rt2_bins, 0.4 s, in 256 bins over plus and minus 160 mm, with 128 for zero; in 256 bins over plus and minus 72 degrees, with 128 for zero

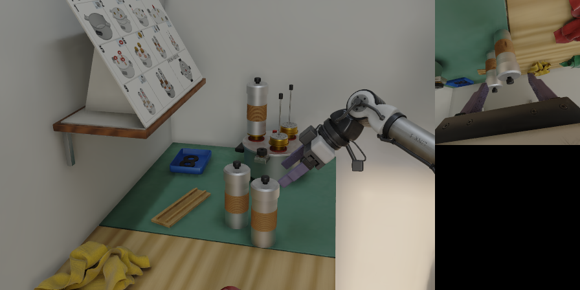R 642 185 189, 69 10 -71, -15 99 -1, 84. Base. Camera 466 1092 633, 33 -86 -38, -94 -35 -1

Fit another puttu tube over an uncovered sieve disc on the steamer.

0 128 128 103 128 127 128 60 128 128 128
